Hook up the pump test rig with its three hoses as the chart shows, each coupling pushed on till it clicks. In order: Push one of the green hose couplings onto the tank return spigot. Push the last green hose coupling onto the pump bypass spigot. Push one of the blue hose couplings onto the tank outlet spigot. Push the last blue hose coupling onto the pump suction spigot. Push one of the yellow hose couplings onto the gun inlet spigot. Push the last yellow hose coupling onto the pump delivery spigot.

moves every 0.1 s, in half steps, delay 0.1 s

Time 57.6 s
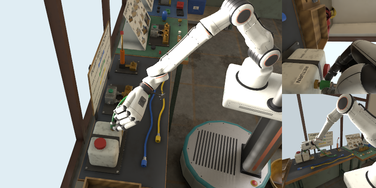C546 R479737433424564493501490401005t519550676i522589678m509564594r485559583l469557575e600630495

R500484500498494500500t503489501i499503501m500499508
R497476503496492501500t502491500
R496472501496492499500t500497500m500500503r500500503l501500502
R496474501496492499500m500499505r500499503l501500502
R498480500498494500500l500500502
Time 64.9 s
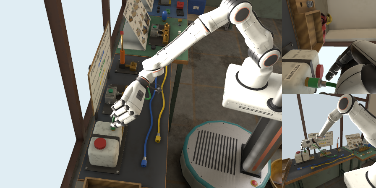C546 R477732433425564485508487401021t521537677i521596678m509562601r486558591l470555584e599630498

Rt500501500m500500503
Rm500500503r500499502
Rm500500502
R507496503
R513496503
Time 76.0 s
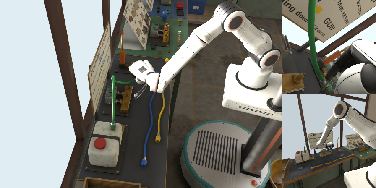C546 R502755525497587549448457573005t521549676i523587678m509564590r486560580l469559572e593638492

R489488476492520530500
R491490475490518529500
R491490477488518529500
R495492475486516530500
R497492474486516530500
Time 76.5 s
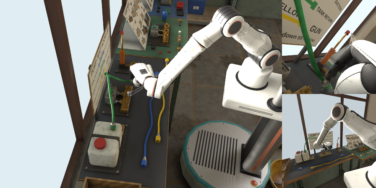C546 R497752517480588543476453585005t521549676i523587678m509564590r486560580l469559572e593639489

R499492476486514530500
R500494473483512528500
R504496472481510528500
R510498469481508528500
R514500468481506528500
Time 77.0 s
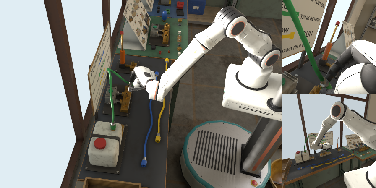C546 R496751509460585533498464593005t521549676i523587678m509564590r486560580l469559572e595638486

R515498466480504529500
R519498465478502529500
R525500466478498529500
R527500466479496527500
R531502465479494527500
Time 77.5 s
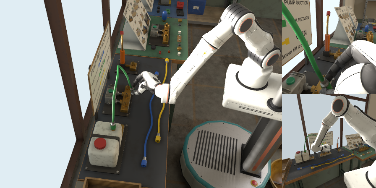C546 R499751498437576517507483598005t521549676i523587678m509564590r486560580l469559572e602632485

R532502467479492525500
R531502471482492520500
R524500479486494513500
R514500489493496508500
R505498497497498503500
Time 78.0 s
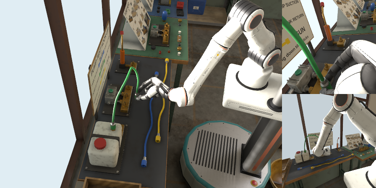C546 R506752489423564502503500600005t521549676i523587678m509564590r486560580l469559572e606629483

Rt502526491m500500499r499501499
hold
hold
hold
hold
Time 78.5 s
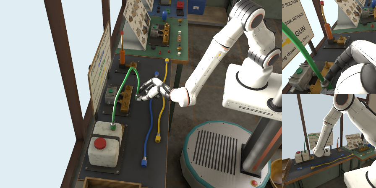C546 R506752489423564501502501600005t519549676i523587678m509564589r485561579l469559572e607629484

R500498502
R494498501
R480500500498502500500
R465502497496502501500
R456502497496502501500t505526491
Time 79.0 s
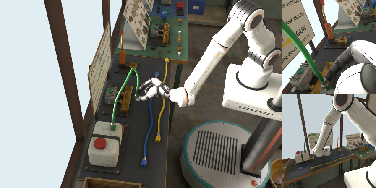C546 R502752489423564501503502600005t519549676i523587678m509564589r485561579l469559572e604630484

R456502497496502501500
R460502496496502501500
R467506497498502500500
R475508499498502500500
R486512501
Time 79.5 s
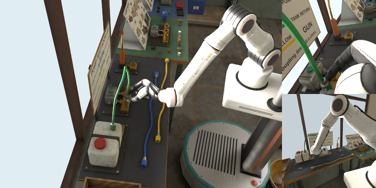C546 R491754488423564501506505600005t519549676i523587678m509564589r485561579l469559572e599636483

R494512501
R500516500
R502516500
R502516502
R502514502
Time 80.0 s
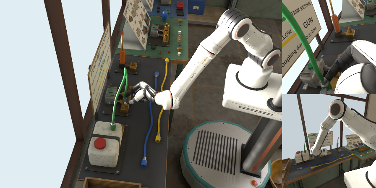C546 R489758488423563501506505600005t519549676i523587678m509564589r485561579l469559572e596639482

R502512502
R502512502
hold
R502504502
hold
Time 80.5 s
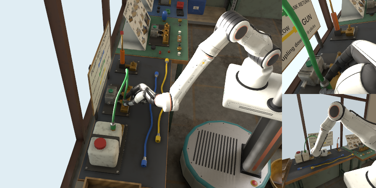C546 R489761488422563501506505600005t521549676i523587678m509564589r485561579l469559572e595640482

hold
hold
hold
hold
hold
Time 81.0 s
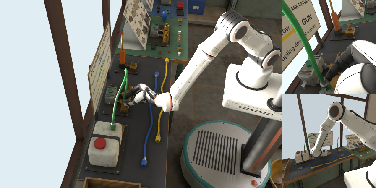C546 R489761488422563501506505600005t521549676i523587678m509564589r485561579l469559572e595640482

hold
R502498502t502516495i502483495
R502496500500500500500t500503499i500497499
R504492501502498500500t500499500i500501500
R504486501506498501500t500499500i500501500
R504480501510496500500t500498500i500501500
R504478501512496499500t501498500i500502500
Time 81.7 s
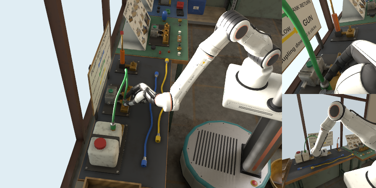C546 R489759488423563503504501600009t520546677i523589678m509564589r485561579l469559572e596639481

R504480501511496502500t501498500i500502500
R504484501509496502500t501496500i499501500m500499507r500497504l500500503
Rm500497510r500497509l501497507
R502496502502500500500i499500500m500499511r500499506l500498504
Ri499500500r500500503l501498506
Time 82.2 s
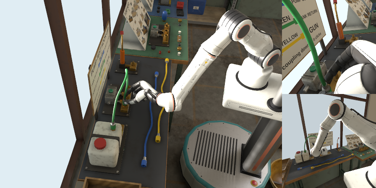C546 R490755488422563505501494600013t521542677i522591678m509561597r486557586l469557578e597639481

Rm499502505r500500503l501499506
Rm499500503l501499505
Rm500500503r500500503
Rt500505500i500495500m500500502r500499504l501500501
hold
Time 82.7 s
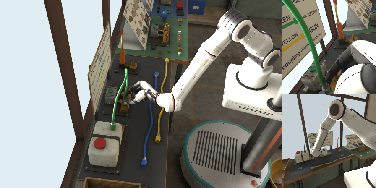C546 R490756488423563505501494600013t521542676i522591678m509562604r486557591l469556584e597639481

Ri500494500
Rt500504500i500495500
Rt500504500i500495500
Rt500504500i500499500
Rt500500499i500497499
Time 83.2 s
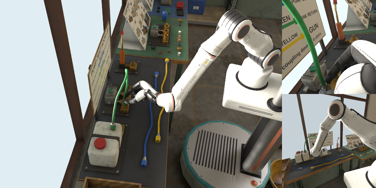C546 R490755488423563505501494600003t521549677i522584679m509562605r486557593l470556584e597639481

R502498502t501511497i502486496m500500498r500501499l500500499
Rt502522492i504475491m500500495r500500496l500500496
Rt504531488i506469486r500500496l501501496
Rm500500495r500500496l501501496
Rt504531488i506470487m500500496r500501496l501501497
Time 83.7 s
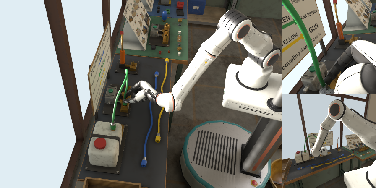C546 R490756488423563505501494600000t522550676i523580678m509563600r486557589l470556580e597639481

Rt503531488m500500496r500501496l501501497
Rm500500496r500501496l500501497
hold
Rm500500496r500501496l500501497
hold
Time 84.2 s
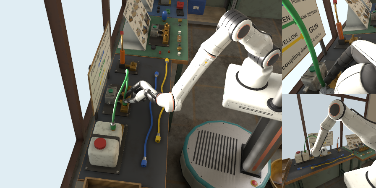C546 R490755488423563505501494600000t521551676i523580678m509563595r486558584l469558576e597639481

Rt504531488m500500496r500501497l500501497
R502500502m500501496r499502498
hold
R502504502
R503508503
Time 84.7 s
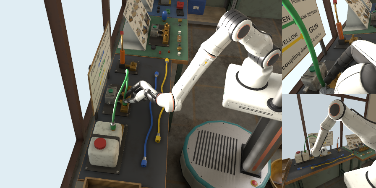C546 R490756488423563505501494600000t521551676i523581678m509564589r486560580l469559572e597639481

R503514503
R505520503
R505522503
R502524502
R502526502
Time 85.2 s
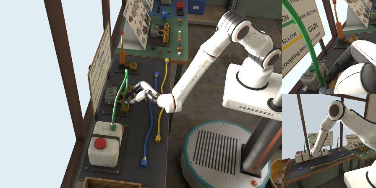C546 R490757488422562505501494600000t523551676i523580678m509564589r486560580l469559572e596640480

R504520499
hold
hold
hold
hold
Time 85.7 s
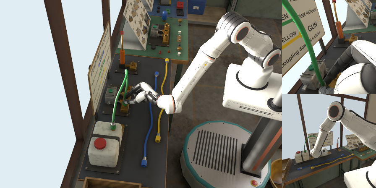C546 R490758488422562505502494600000t524551676i523581678m509564589r486560580l469559572e596641480

R502504498
R499492496
R499492496
hold
hold
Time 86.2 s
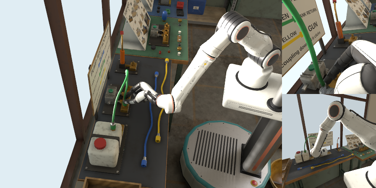C546 R490757488423563505502494600000t522552676i523581678m509564589r486560580l469559572e596640480

R502498502500500500500
hold
Rt503525491i505473489r500501500
Rt502520493i504477491m500500501l501500501
R502498502t501515495i503482494m500499503r500500502l501499502
Rt501512496i502486495m500499504r500499503l501499503
hold
Rm500499503r500499502l501499502
Rt501509498i502490497r500500501
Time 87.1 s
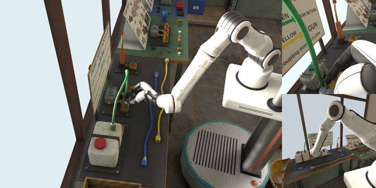C546 R490757488423563505502494600000t523551676i523581678m509562594r486559584l469558576e596640480

R502496498t500503499i500497499m500500499r500500499l500500499
R500494498t500499500i500501500m500501498
R500494498i500501500
R500496500498500502500t500498500i500501500
Rt501497500i500501500
Rt500494500i499506499m500499502r500500502l501500502
